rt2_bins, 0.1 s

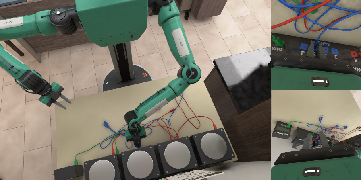R 424 -352 259, 35 36 -87, -72 69 0, 26. L 685 -35 50, 51 -1 -86, 1 100 0, 12. Base. Camera 801 -32 1098, -40 5 -91, 23 97 -4

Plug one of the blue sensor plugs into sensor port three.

0 128 128 128 128 128 128 194 128 128 128 127 128 128 255 128 128 128
